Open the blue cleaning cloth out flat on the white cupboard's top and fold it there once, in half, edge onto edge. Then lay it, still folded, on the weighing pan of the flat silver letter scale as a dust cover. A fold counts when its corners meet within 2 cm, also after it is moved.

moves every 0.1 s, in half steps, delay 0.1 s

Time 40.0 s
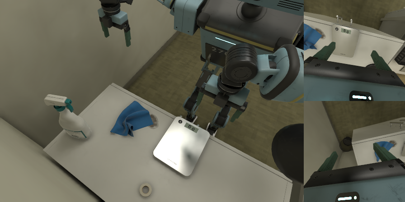C555 R467621418500600500583500445110e483579492 L558628330500600500584500446110e634584317

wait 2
R497500502
R493502504497500499500
R487504506493500497500
R482504509491502496500e500518516
R478506511491502496500e500522519
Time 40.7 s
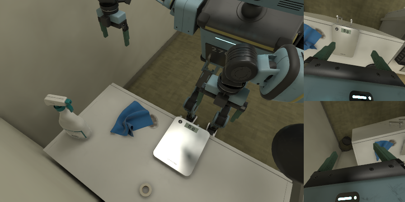C555 R465622419502600497583497445110e482581494 L558628330500600500584500446110e634584317

R476508510489500497500e498528520
R471512511486500497500e498532520
R470516512484500493500e496542521
R469520510484498493500e494548518
R468526505482496494500e493556516
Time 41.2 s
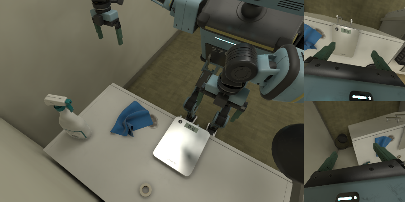C555 R458625422506599484583486446110e482590499 L558628330500600500584500446110e634584317

R468530498480494494500e492560510
R470534493480492494500e490564504
R472540484480490494500e488568496
R474542473480488494500e485568488
R481546462480486494500
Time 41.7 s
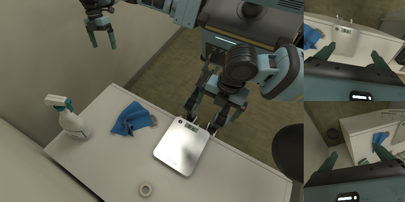C555 R450634420515593467585471456110e479607501 L558628330500600500584500446110e634584317

R486542450479484496500e486564469
R492542437480480498500e485564456
R498536424479476501500e484556447
R505530412479474501500e485548437
R514526405482472504500e485542429
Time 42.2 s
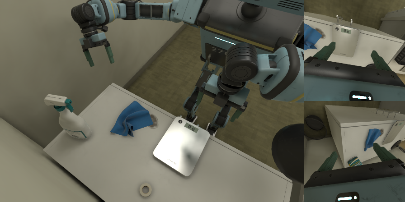C555 R448646400526584452591462483110e474627486 L558628330500600500584500446110e634584317

R522518395483470506500e486532420
R529510391485468509500e488524411
R537510388490468511500e491514405
R546520392499468510500e494504398
R552528400508470509500e501500394
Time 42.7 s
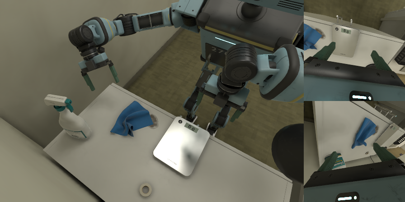C555 R456650374534581452594468513110e471633466 L558628330500600500584500446110e634584317

R557528409513470511500e507492393
R558522418516472514500e510480398
R555512424518472517500e517474401
R551502434517474520500e521468408
R545496440516476523500e525464419
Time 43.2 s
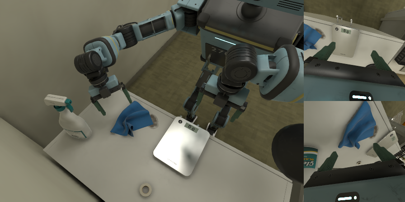C555 R472656348533592477590477537110e475627432 L558628330500600500584500446110e634584317

R540490447515478524500e527460425
R536488455515480524500e529462433
R530482461512484523500e528462443
R525480468511486522500e528464450
R519480474510488520500e527466456
